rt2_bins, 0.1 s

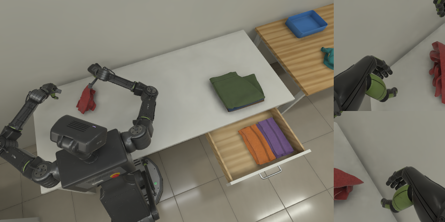R 653 -93 932, 34 2 -94, 84 44 31, 36, tips 15 21 125, 21 72 126, 4 73 125, -12 73 121, -28 75 109. L 599 177 946, 10 0 -99, -99 13 -10, 36, tips 14 -21 125, 21 -72 126, 4 -72 125, -12 -73 121, -28 -75 110. Base. Camera -298 -237 2066, 40 -15 -90, -40 -92 -2

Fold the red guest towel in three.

0 128 130 128 127 131 133 132 128 128 128 128 128 128 128 128 128 128 128 128 128 128 128 128 128 128 128 128 128 160 128 128 128 128 128 128 128 128 128 128 128 128 128 128 128 128 128 128
